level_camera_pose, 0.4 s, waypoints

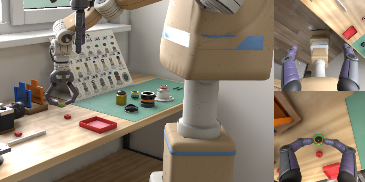R -281 519 1640, 0 100 0, 93 0 37, 28, tips 0 -24 130, 0 20 131. L -150 194 1186, 0 100 0, -5 0 100, 126, tips 0 75 146, 0 -74 147. Base. Camera 546, 1 26 96, 100 -3 0
R430630660500600500593500537028t500500500i500500500 L462549546500600500495500600126t500500500i500500500 B500500500

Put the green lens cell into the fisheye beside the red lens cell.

R432608661500600500593500537013t500503499i500495497 L463548546
